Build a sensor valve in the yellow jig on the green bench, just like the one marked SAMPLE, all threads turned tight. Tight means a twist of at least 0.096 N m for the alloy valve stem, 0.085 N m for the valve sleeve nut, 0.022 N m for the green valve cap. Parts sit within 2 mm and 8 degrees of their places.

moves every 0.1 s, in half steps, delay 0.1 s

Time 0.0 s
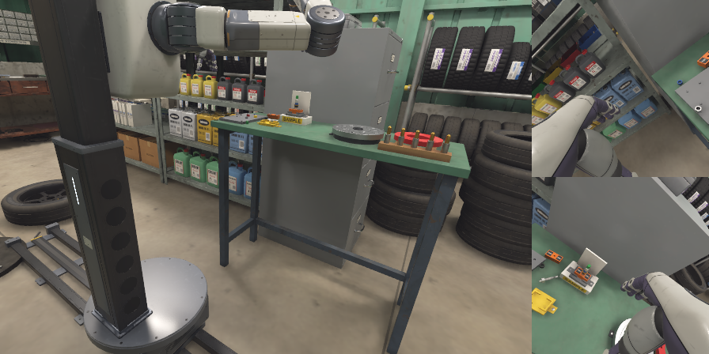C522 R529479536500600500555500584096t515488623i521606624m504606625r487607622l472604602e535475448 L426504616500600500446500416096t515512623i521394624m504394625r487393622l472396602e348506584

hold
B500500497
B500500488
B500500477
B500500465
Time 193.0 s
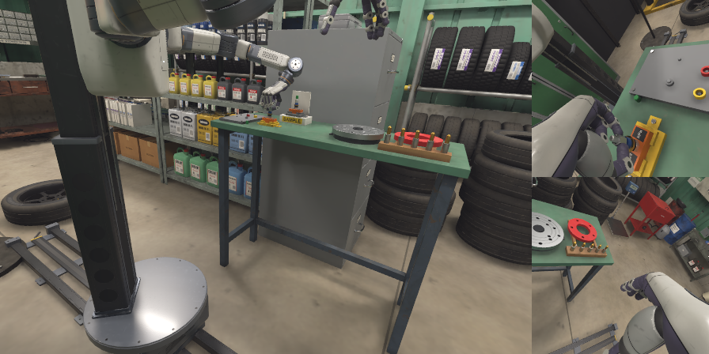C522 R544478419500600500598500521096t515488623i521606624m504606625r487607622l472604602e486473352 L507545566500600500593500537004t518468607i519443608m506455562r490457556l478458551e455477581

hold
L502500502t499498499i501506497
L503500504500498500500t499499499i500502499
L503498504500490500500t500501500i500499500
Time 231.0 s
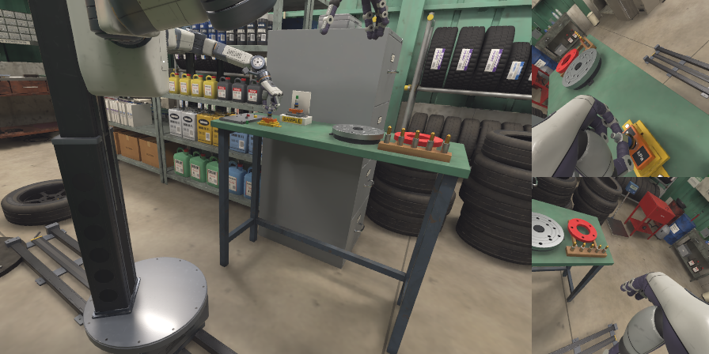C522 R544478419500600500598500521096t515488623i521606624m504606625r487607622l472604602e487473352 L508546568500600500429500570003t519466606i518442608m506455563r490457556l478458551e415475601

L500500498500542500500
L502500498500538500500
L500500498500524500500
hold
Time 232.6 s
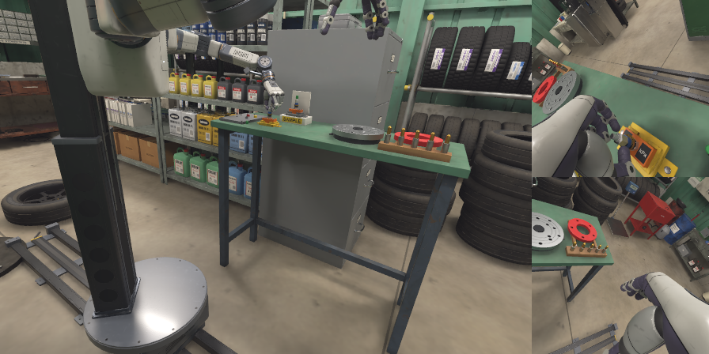C522 R544478419500600500598500521096t515488623i521606624m504606625r487607622l472604602e487473352 L508546568500600500451500587013t518473607i518434608m506456572r490460562l478460557e421477600

L500484500
L500462500m500500501r500500502
Re500500502 L500440500502496500500m500500501l500500501e486476504
L496434501502492500500r500499501e478476505
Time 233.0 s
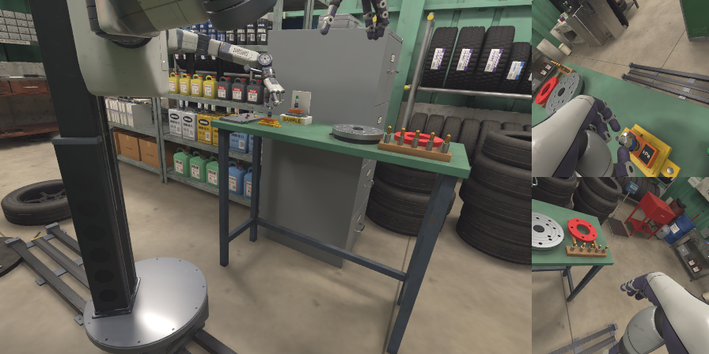C522 R544478419500600500598500521096t515488623i521606624m504606625r487607622l472604602e487473352 L508540567500600500451500587012t517472607i518434608m506456574r490461565l479461559e420475600

L488448500502476498500r500499501e459480509
L478474501503456496500e437490512
L468500500505436495500e425492512
L464514501507426493500
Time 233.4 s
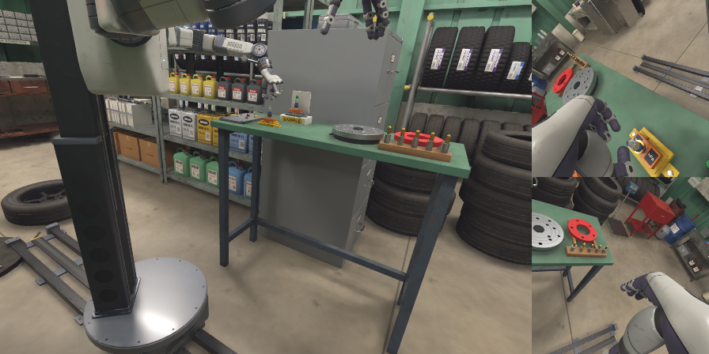C522 R544478419500600500598500522096t515488623i521606624m504606625r487607622l472604602e486473352 L505533568502600502435499576012t517472607i518434608m506456574r490460566l478461560e414473601

L464516499507424493500
L463516497507424495500
L465516497508424497500
L466518498510422497500
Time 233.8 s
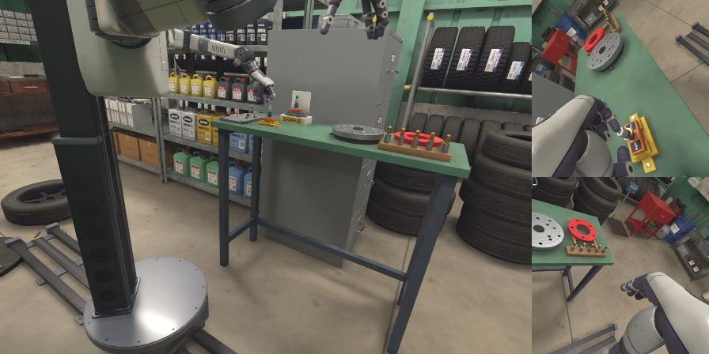C522 R544478419500600500598500521096t515488623i521606624m504606625r487607622l472604602e487474352 L498536568503600508407499536012t517472607i518434608m506456574r490460566l478461560e401473603

L464520501512414498500
L464520501512408500500
L464518501512404500500
L462522501512402502500
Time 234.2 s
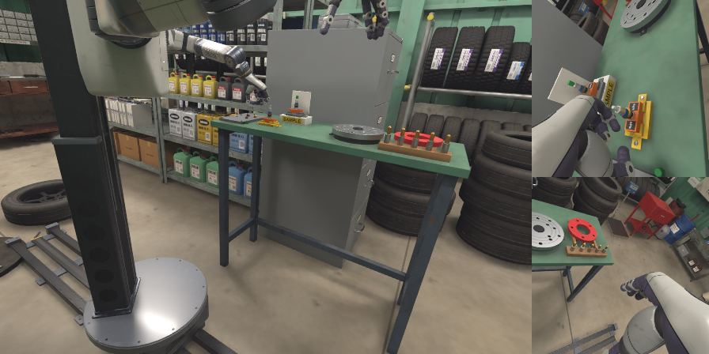C522 R544478419500600500598500521096t515488623i521606624m504606625r487607622l472604602e487474352 L491540568496599515402499482012t517472607i518434608m506456574r490460566l478461560e400475603

L462524501513402506500
L464530501511410509500
L468540502509422509500
L476550503507444507500e568512483
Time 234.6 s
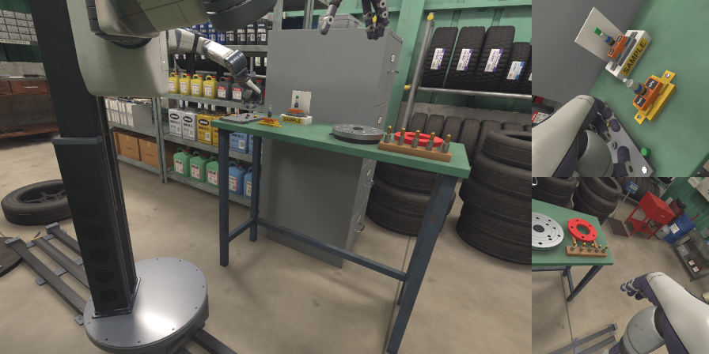C522 R544478419500600500598500521096t515488623i521606624m504606625r487607622l472604602e487473352 L483545568484598516429500429012t517472607i518434608m506456574r490460566l478461560e415475601

L486554502505468505500e549512486
L496542501
L498526500500496502500
hold
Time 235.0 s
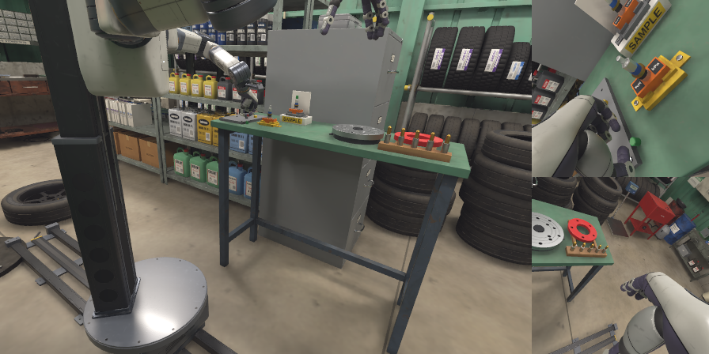C522 R544478419500600500598500521096t515488623i521606624m504606625r487607622l472604602e487473352 L481554568478597514445500416012t517472607i518434608m506456574r490460566l478461560e425478598

hold
hold
L502514498
L504530497500498500500
L502538498
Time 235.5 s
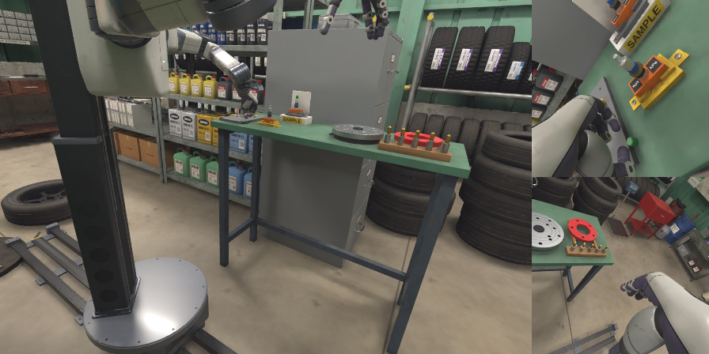C522 R544478419500600500598500521096t515488623i521606624m504606625r487607622l472604602e487473352 L481555568478597514445500416012t517472607i518434608m506456574r490460566l478461560e425478598

L502536498
L500526500
L500516500
L498508500
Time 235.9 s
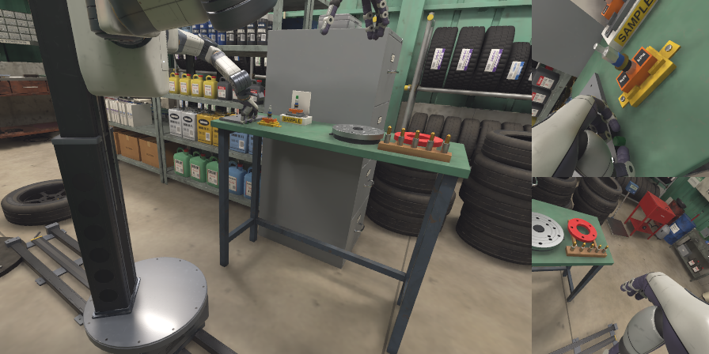C522 R544478419500600500598500521096t515488623i521606624m504606625r487607622l472604602e487473352 L481561568478597514446500416012t517472607i518434608m506456574r490460566l478461560e428481597

hold
hold
L498502500t500495500i500505500
L496500503
Li500505500
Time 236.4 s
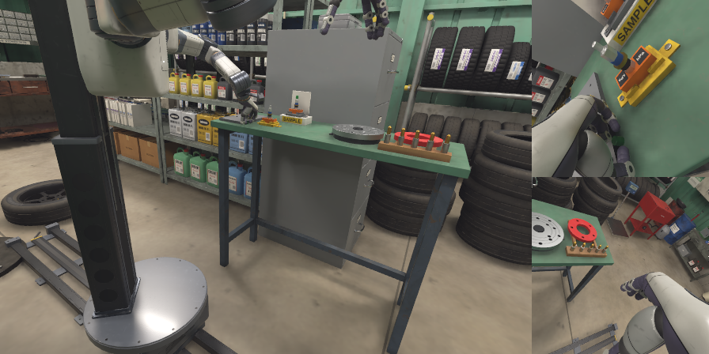C522 R544478419500600500598500521096t515488623i521606624m504606625r487607622l472604602e487473352 L481562568478597514446500416011t517471607i518434608m506456574r490460566l478461560e428482597

L496502501i501505500
L498502500i501505500
Lt500503500i501505500
Lt500504500i500504501
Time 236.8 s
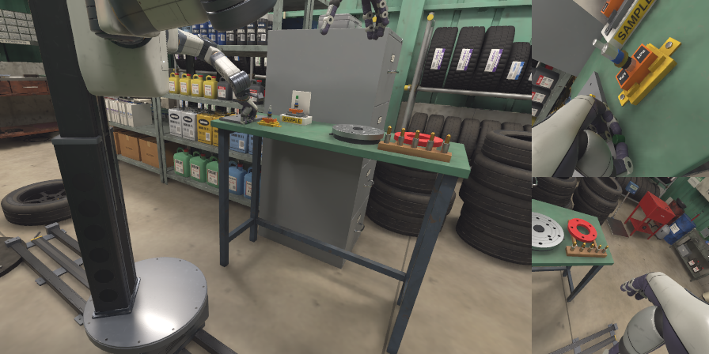C522 R544478419500600500598500521096t515488623i521606624m504606625r487607622l472604602e487473352 L480562568478597514446500416003t517467607i519441607m506456574r490460566l478461560e427482598

Lt500499499i500500499
Lt500495498i500502498m500500498r500500498l501499498
Lt501493498i501503498m500500497r500500497
Lt500496499i500503499m500500497l501500497
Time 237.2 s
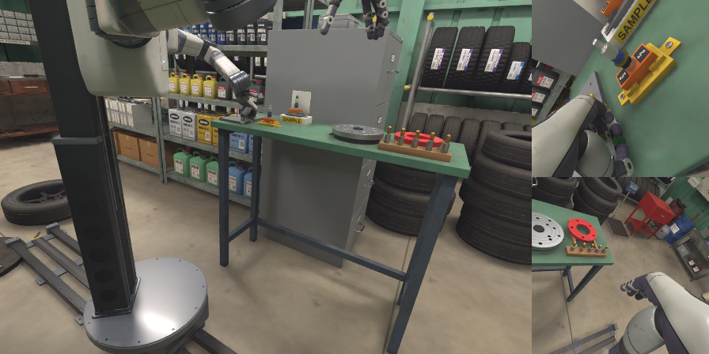C522 R544478419500600500598500521096t515488623i521606624m504606625r487607622l472604602e487473352 L480562568478597514446500416002t517467606i519443607m506456573r490460565l479461559e427482598

L500498500t500499500i500502500m500500497r500500497l500500497
L502486500t500498499m500500497r500500497
L500470500t500499499m500500497l500499498
L500442500r500499499e487474506
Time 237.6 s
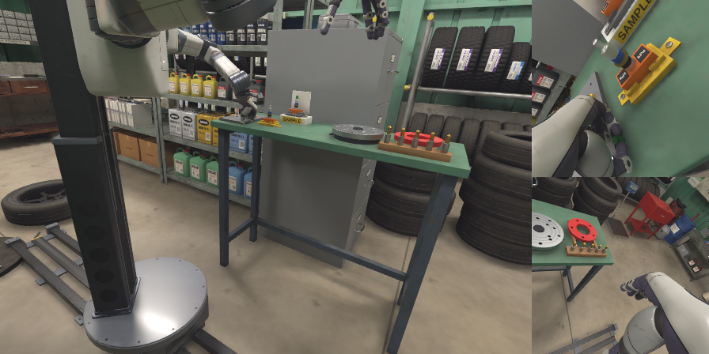C522 R544478419500600500598500521096t515488623i521606624m504606625r487607622l472604602e487473352 L480561568478597514446500416002t518466606i518443608m506456570r490460561l479460556e427481598

L500418500e483466508
L502394500500498500500e479458507
Re498498498 L504386501500494500500e484458504
L516398500500476500500i501503498
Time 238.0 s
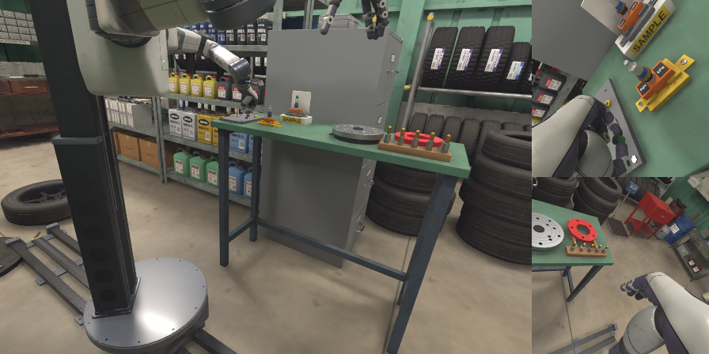C522 R544478419500600500598500521096t515488623i521606624m504606625r487607622l472604602e487473352 L480547568478597514446500416002t518466606i518443608m506456568r491459560l479460555e424476599

L528422500500456500500t500499500r499499499
L542460498500434502500i501504498m500500499l500500499e580460465
L552484499500418502500i500503498m500499498r499499498e594442451
L559498500500408502500t500500499m500500499r500500499e599430439
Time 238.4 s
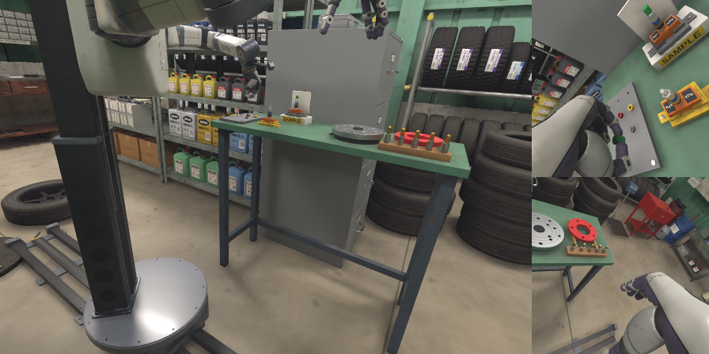C522 R544478419500600500598500521096t515488623i521606624m504606625r487607622l472604602e486473352 L486532567475597506475500403002t518466606i519443608m506456567r490458560l479460554e435466594

L561500500500402500500e594442433
L561500500502402500500t500499499e583472439
L557502501502404500500i501503498e572498446
L553508501500410502500t500498500i501504498m500500499e558506452
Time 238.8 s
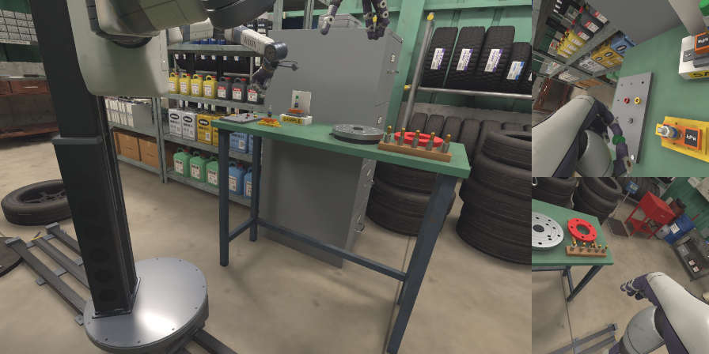C522 R544478419500600500598500521096t515488623i521606624m504606625r487607622l472604602e486473352 L496531567475597492530500405002t518467606i519443607m506456567r490458559l478460554e447459585

L547512502500420500500t500497499m500499498r500499498l500499499e547510460
L534522502500442500500l500499498e538518469
L520530499500466498500t500496499i501506498m500499498r500499498
L508524499500484500500i501506497m500500498r500499498
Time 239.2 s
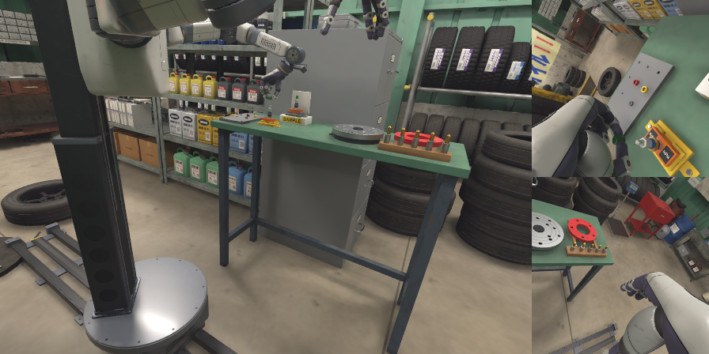C522 R544478419500600500598500521096t515488623i521606624m504606625r487607622l472604602e486473352 L505534566482597481576501435002t518466606i519443607m506455565r490458557l478459552e458462576

L502510500m500500498l500500499
Lt500498499i500504497
Lt500499499i500503498m500500502r500501502l501500501
Lm500501503r500501503l501501502
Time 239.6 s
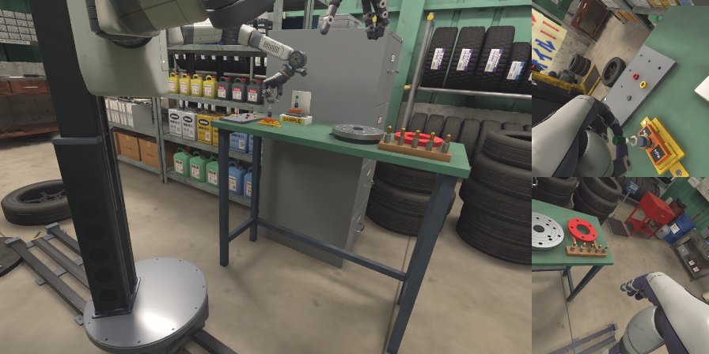C522 R544478419500600500598500521096t515488623i521606624m504606625r487607622l472604602e486473352 L506537566483597480579501438002t517466607i518443608m506455563r490457556l478459551e459463576

L500500502503500504500m500501504r500501503l501501503
L501502504508500513500
L501506504510500517500
L502510502508500513500
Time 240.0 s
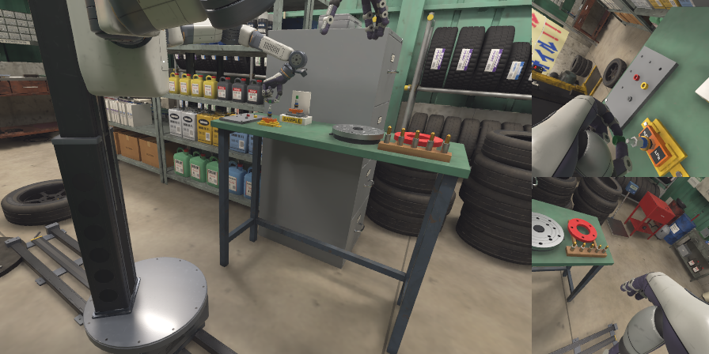C522 R544478419500600500598500521096t515488623i521606624m504606625r487607622l472604602e486473352 L506537567481596482578504438002t518466606i518443608m506456567r490458559l479460554e460464575

L502510500
L500510500
L498508500
L498508500
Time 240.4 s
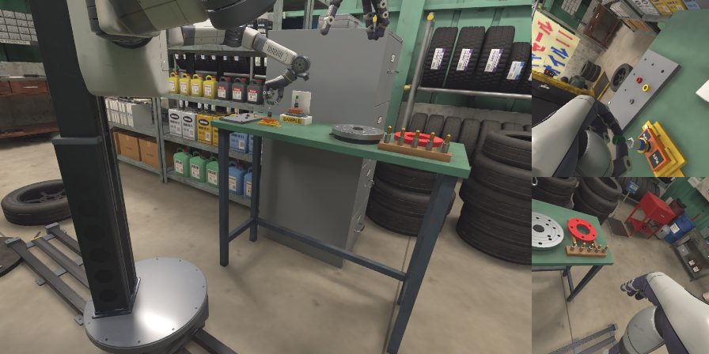C522 R544478419500600500598500521096t515488623i521606624m504606625r487607622l472604602e486473352 L506538567475596485578511438002t518466606i518443608m506456567r490458559l479460554e463466572

L500508500
hold
L500504502
L500504500
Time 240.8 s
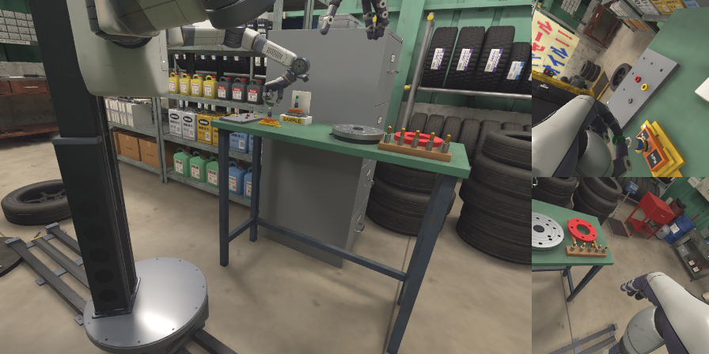C522 R544478419500600500598500521096t515488623i521606624m504606625r487607622l472604602e486473352 L506540567475596485578511438002t518466606i518443608m506456567r490458559l479460554e463467572

hold
hold
hold
L500500500505500491500
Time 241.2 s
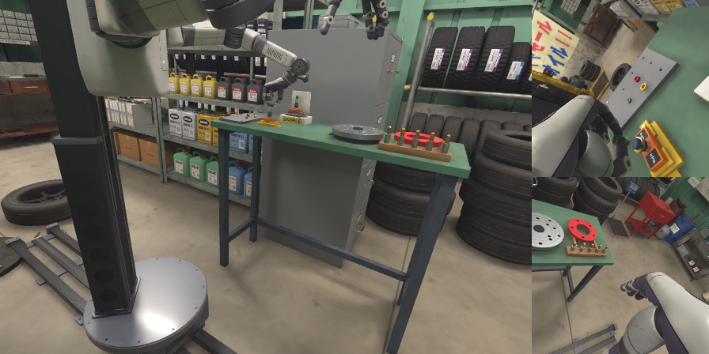C522 R544478419500600500598500521096t515488623i521606624m504606625r487607622l472604602e486473352 L506540567475596485578511438002t518466606i518443608m506456567r490458559l479460554e463467572

L500500500510500483500
L498500500513500476500
L498500498515500474500
L498500500516500472500
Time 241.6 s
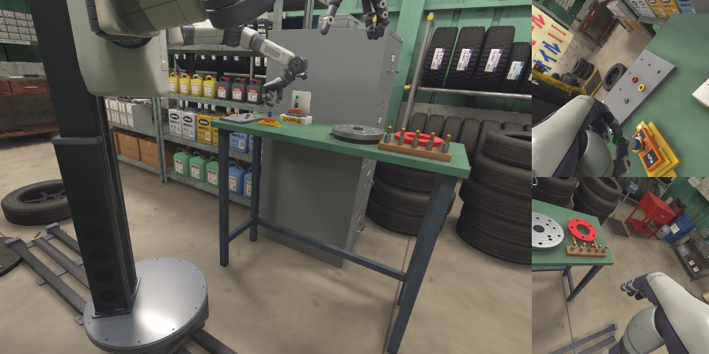C522 R544478419500600500598500521096t515488623i521606624m504606625r487607622l472604602e486473352 L506541567484598490579507439002t518466606i518443608m506456567r490458559l479460554e461465574

L500500498515508474500
L500500502510544481500e476472517
L500500502503586492500
L500500502500616498500
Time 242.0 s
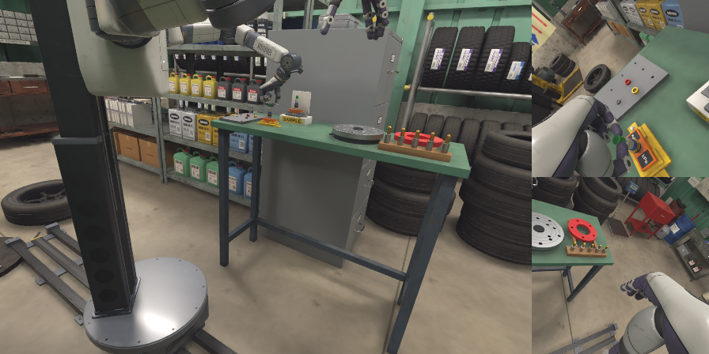C522 R544478419500600500598500521096t515488623i521606624m504606625r487607622l472604602e486473352 L507541568500600499574500432002t518467607i518443608m506456567r490458559l479460554e456461578

L500500502500624500500t499498499i501505497e442494546
L500500502500624500500e427516558
L502500502500622500500t499497499i501506497m500499499r500500499l500499499e410534568
L502500502500622498500t499496498m500499498r500499498l500499498
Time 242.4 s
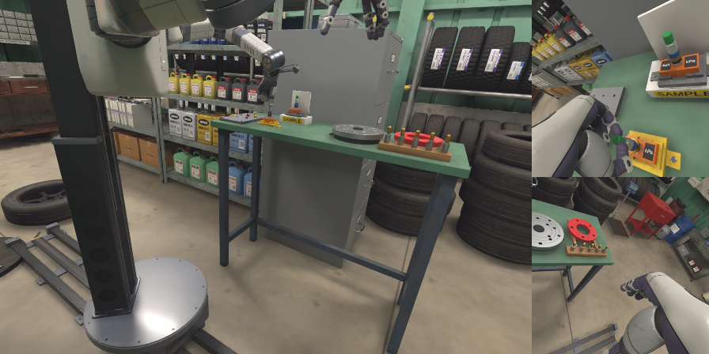C522 R544478419500600500598500521096t515488623i521606624m504606625r487607622l472604602e486473352 L507541568500600499495499400002t518467607i518443608m506456567r490458559l479460554e442461589

L502500502500622498500m500500497
L502500500500622498500t500495498m500500497r499499498l500499498e388538551
L502500500500622500500i501507496
L502500502500616498500m500499499r500500498
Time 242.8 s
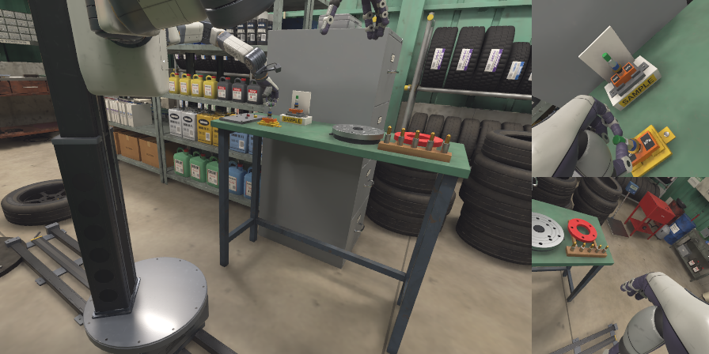C522 R544478419500600500598500521096t515488623i521606624m504606625r487607622l472604602e486473352 L507541568499600500425499434002t517467607i518443608m506456564r490457557l478458552e422467599

L502500502500606498500
L502500502498596498500
L502500500498586500500e469498506
L502500502498576500500
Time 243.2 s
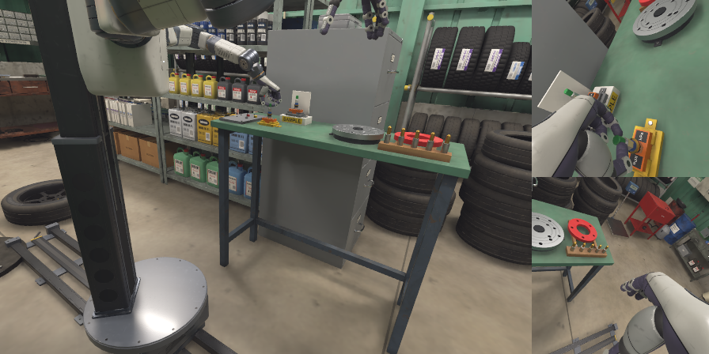C522 R544478419500600500598500521096t515488623i521606624m504606625r487607622l472604602e486473352 L507541568500600501401500490003t517467607i518443608m506455563r490457556l478458551e412469601

L502500502500572500500
L500500502500572500500
L500500500500576500500
L500500500498576500500
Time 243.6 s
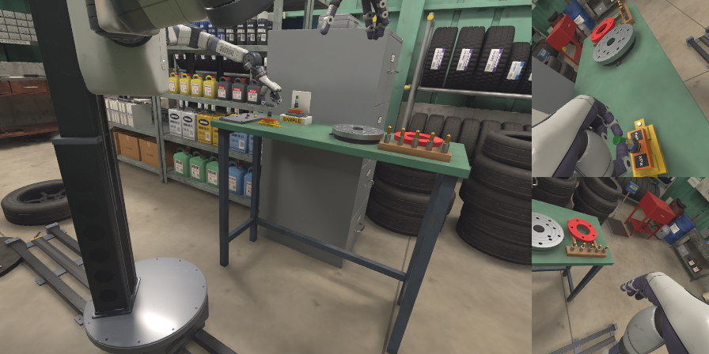C522 R544478419500600500598500521096t515488623i521606624m504606625r487607622l472604602e486473351 L508541568500600501410499543003t517467607i518443608m506455563r490457556l478458551e412470601

L500500498498586498500
L499500496498596498500
L499500496500610498500
L499500496500616500500e595508469
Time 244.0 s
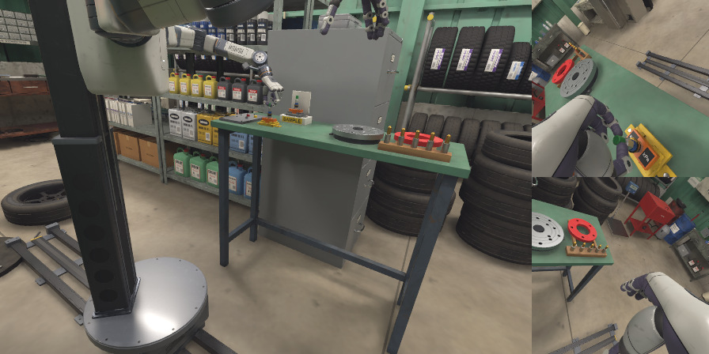C522 R544478419500600500598500521096t515488623i521606624m504606625r487607622l472604602e486473351 L508541568500600500440500580003t518467607i518443608m506455563r490457556l478458551e418472600

L500500498500624500500
L500500498500624500500
L498500498500626500500e602506446
L496500501502626500500
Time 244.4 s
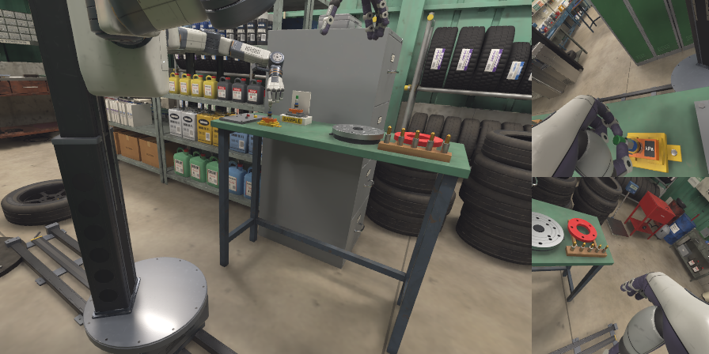C522 R544478419500600500598500521096t515488623i521606624m504606625r487607622l472604602e486473352 L507541567501600499513501599003t518467607i518443608m506455563r490457556l478458551e436475594

L498500500502624500500e585490440
L498502502504624499500
L498498502504600501500
L501498504504558501500
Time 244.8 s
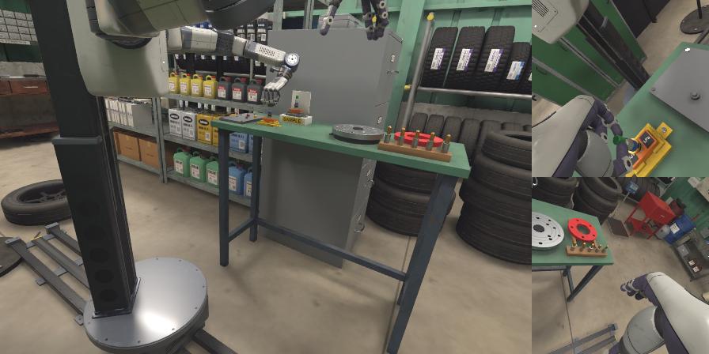C522 R544478419500600500598500521096t515488623i521606624m504606625r487607622l472604602e486474352 L507541567501600498580500559003t518467607i519443607m506455563r490457556l478458551e452474584

hold
L499500504502504500500
hold
L500500500
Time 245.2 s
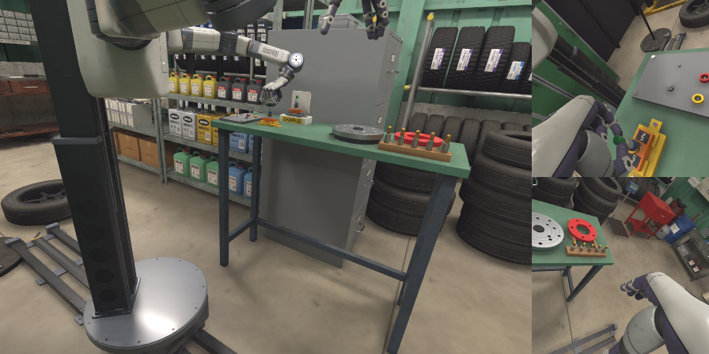C522 R544478419500600500598500521096t515488623i521606624m504606625r487607622l472604602e487473352 L507541567500600500593500537003t518467607i519443608m506455563r490457556l478458551e455474581

hold
Lt499496498i501505497
L502500500t500499499i501502499
L502498500500498500500t500501500i500499500
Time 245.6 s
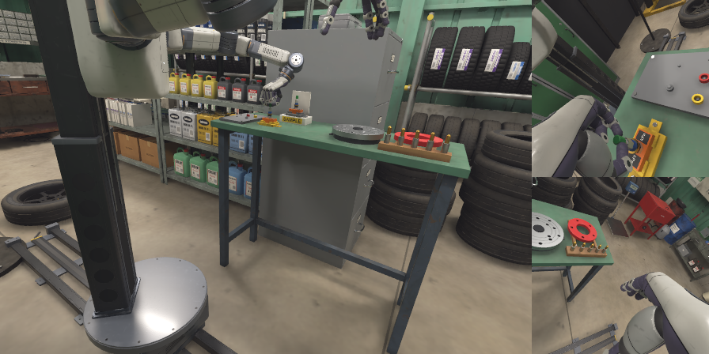C522 R544478419500600500598500521096t515488623i521606624m504606625r487607622l472604602e487473352 L507541567500600500593500537003t518467607i519443608m506455563r490457556l478458551e455474581

L502498500500490500500t500504500i499497500
L502498500500476500500t500506500i499495500
L502500502500440500500
L502502502500406500500t500501500i500496500r500500501e456504534
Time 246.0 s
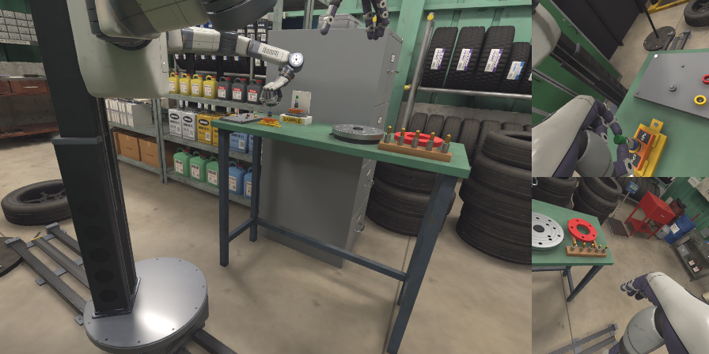C522 R544478419500600500598500521096t515488623i521606624m504606625r487607622l472604602e487473352 L507540567500600500591500543008t518470607i518440608m506455563r490457556l478458551e455474581

L500502502500386500500t500498500m500501505r500503503l500500503
L500500502500380500500m500502507r500502506l501502505
L500498502500378498500m500502508r500501504l501503504e405498559
L500498502500378498500m500500506r500500503l501502504
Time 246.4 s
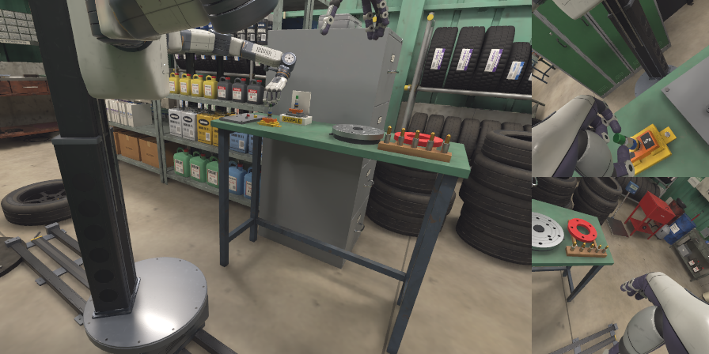C522 R544478419500600500598500522096t515488623i521606624m504606625r487607622l472604602e487474352 L508541567500600501536500593009t518471607i518436608m506457569r490460560l478459555e440475592

L500498502498378498500r500500502l500500502
L500500502498378498500m500499502l500500503e394488540
L500500502498384498500r500500502
L498500502500392498500m500500501r500500502
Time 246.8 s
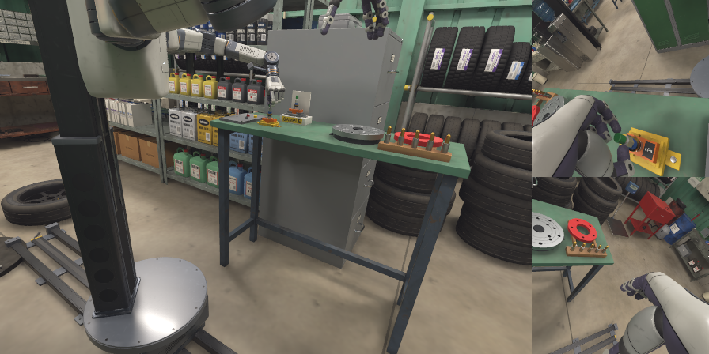C522 R544478419500600500598500521096t515488623i521606624m504606625r487607622l472604602e487474352 L508541568499600500468500595009t518470607i518436608m506456573r490460563l479460558e425474598

L498500500500404498500r500500502e437478512
L498498500500416498500r500500502
L498498498500424500500
L498500500500424500500e478494503
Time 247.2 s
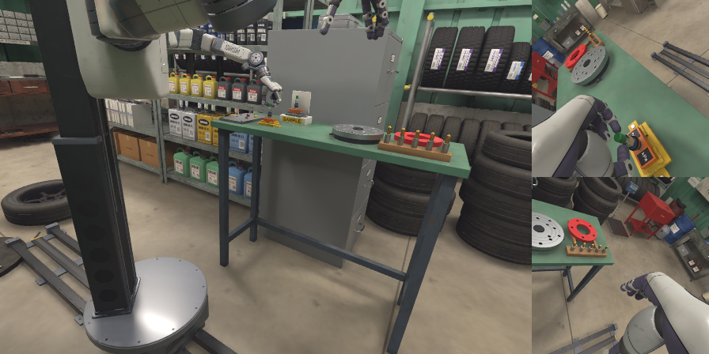C522 R544478419500600500598500521096t515488623i521606624m504606625r487607622l472604602e487474352 L508541568500600500418500557009t518470607i518436608m506456574r490460565l479461559e413470601

L500500498500426500500e486512504
L500500500500426500500e489526506
L498500502500424500500
L500500502500416500500
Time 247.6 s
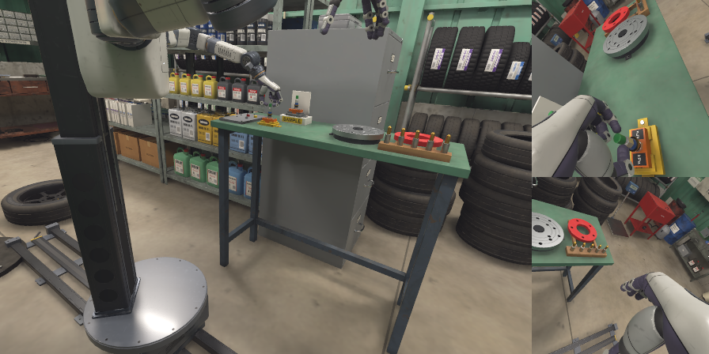C522 R544478419500600500598500521096t515488623i521606624m504606625r487607622l472604602e487474352 L507541568499600500400499506009t518470607i518436608m506456574r490460566l479461559e409472602

L502498502500406498500
L500500500500396500500
L500500500500386500500
L500500500502380500500e603492470
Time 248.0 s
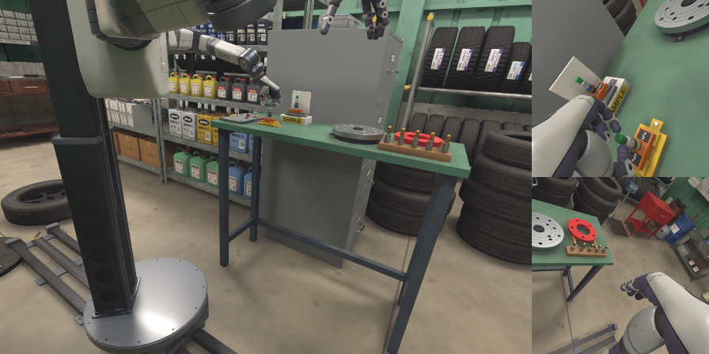C522 R544478419500600500598500521096t515488623i521606624m504606625r487607622l472604602e487474352 L507541568500600499411500455009t518470607i518436608m506456574r490460566l479461559e416473601

L500500498502378502500
L500500498502378502500e609494453
L497502496500378502500
L497500496500376502500
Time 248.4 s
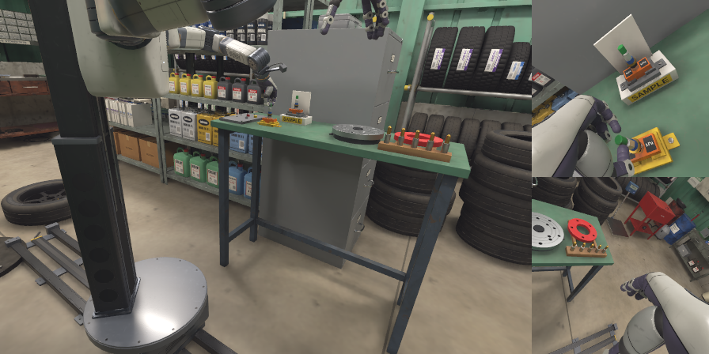C522 R544478419500600500598500521096t515488623i521606624m504606625r487607622l472604602e486473352 L507540568501600499468500405009t518470607i518436608m506456574r490460566l479461559e435472594

L497500496498378502500e578494449
L499500496498404502500e561478456
L502498498500446502500
hold
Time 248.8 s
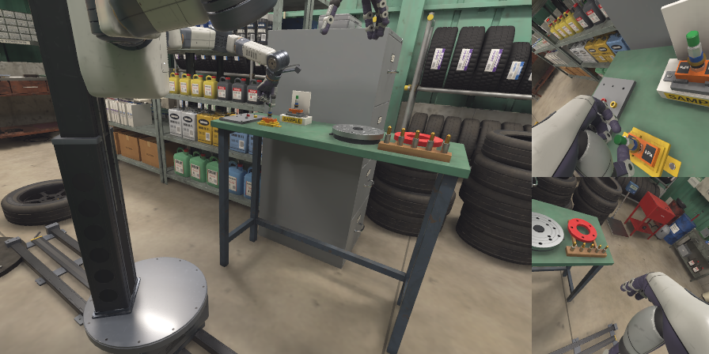C522 R544478419500600500598500521096t515488623i521606624m504606625r487607622l472604602e487474352 L507541567501600500545499411009t518470607i518436608m506456574r490460566l479461559e450470585

L498500500
hold
hold
Lt500499500i500501500
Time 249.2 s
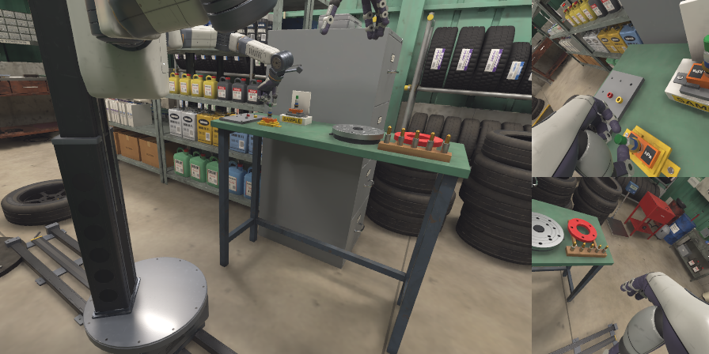C522 R544478419500600500598500521096t515488623i521606624m504606625r487607622l472604602e487474352 L506541567500600500548500412009t518470607i518436608m506456574r490460566l479461559e450470584

Lt500495499i500505500
Le502490498
Li501505500
Lt500498500i501505500
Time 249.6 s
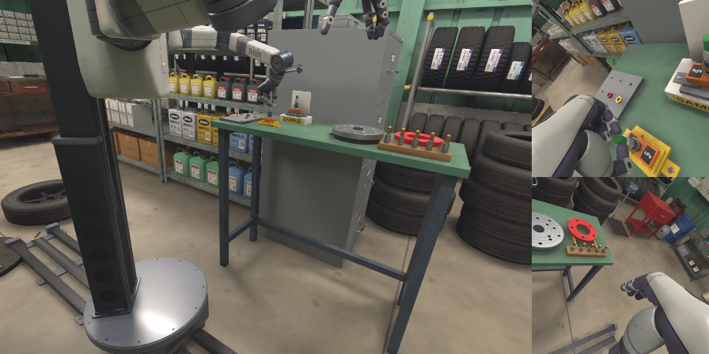C522 R544478419500600500598500521096t515488623i521606624m504606625r487607622l472604602e487474352 L506541567500600500548500412004t518467606i518440608m506456574r490460566l479461559e451470584

Lt500502500i500501499
Lt500500499i500502498m500500499r500500499
Lt501496497i501504497m500500497r500500497l500500497
Li501504498l501500497
